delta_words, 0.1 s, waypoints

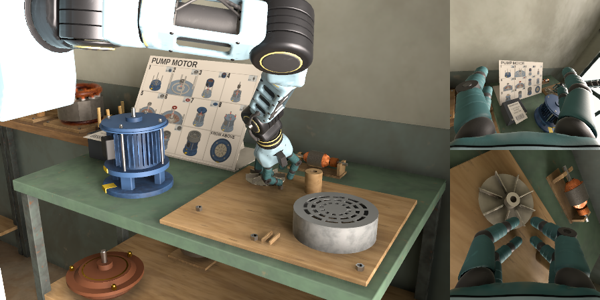R 128 430 1095, 24 81 53, 87 -43 26, 16, tips 19 -16 131, 19 16 131, -19 16 131, -19 -13 130. L -515 68 1336, 93 7 35, 36 -31 -88, 112, tips 19 66 131, 19 -66 131, -19 -66 131, -19 66 131. Base. Camera 472, 0 32 95, 100 1 0

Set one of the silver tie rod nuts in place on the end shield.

R left 17 down 3 near 6 tipaway 0 close 1t500501500i500499500m500500500r500487503 L right 0 B500500500
